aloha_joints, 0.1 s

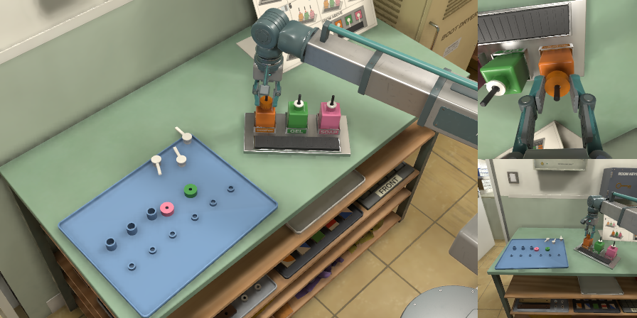R joints -16 93 122 122 0 -93 64, 725 193 109, 0 0 -100, 75 66 0, 31. Torso joints 612. Base. Camera -8 992 1184, 46 -44 -77, -68 -73 1
[-0.280, 1.620, 0.122, 0.122, -0.002, -1.623, 1.124, 0.33, 0.612, 0.000, 0.000, 0.000]

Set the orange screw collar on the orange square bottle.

[-0.279, 1.619, 0.121, 0.121, 0.001, -1.618, 1.747, 0.23, 0.612, 0.000, 0.000, 0.000]
